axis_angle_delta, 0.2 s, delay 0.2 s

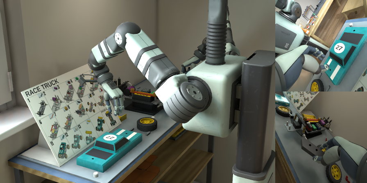R 354 -501 129, -9 24 -97, 93 36 0, 13, tips 13 21 104, 13 56 105, 6 37 53, -9 36 47. L 434 52 150, 0 -1 -100, 97 -24 1, 24, tips 13 -21 104, 20 -57 106, 5 -57 106, -9 -34 55. Base. Camera -377 1283 772, 46 -82 -35, -87 -49 -1

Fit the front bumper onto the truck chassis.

right position: -0.9 7.6 4.5; rotation: 0.11 0.06 -0.99 11.6; gripper: 0.0; thumb: 0.2 2.1 -0.6; index: 0.3 -1.9 -0.7; middle: 0.0 0.0 0.0; ring: 0.0 0.0 0.0
left gripper: 2.4; thumb: 0.1 0.0 0.0; index: 0.0 -0.1 0.0; middle: 0.0 0.0 -0.1; ring: 0.0 0.0 0.0
base: 0.0 0.0 0.0
